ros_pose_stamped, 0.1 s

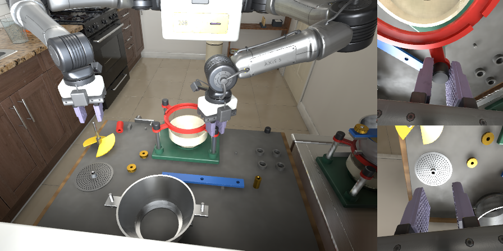R 531 -257 199, 0 0 -100, -26 97 0, 34. L 477 80 141, 0 0 -100, -50 87 0, 21. Base. Camera 1001 64 549, -79 -9 -61, -12 99 0
right_pose: {position: {x: 0.5314, y: -0.2570, z: 0.1992}, orientation: {x: -0.131, y: 0.991, z: 0.000, w: 0.001}}
right_gripper: {position: 0.0338}
left_pose: {position: {x: 0.4771, y: 0.0795, z: 0.1414}, orientation: {x: 0.258, y: -0.966, z: 0.001, w: 0.001}}
left_gripper: {position: 0.0209}
base: {forward: 0.0000, left: 0.0000, turn_left: 0.000}

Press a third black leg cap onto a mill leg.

right_pose: {position: {x: 0.5299, y: -0.2573, z: 0.1985}, orientation: {x: -0.131, y: 0.991, z: 0.000, w: 0.001}}
left_pose: {position: {x: 0.4747, y: 0.0806, z: 0.1302}, orientation: {x: 0.258, y: -0.966, z: -0.001, w: 0.002}}
left_gripper: {position: 0.0000}
base: {forward: -0.0001, left: 0.0000, turn_left: 0.000}
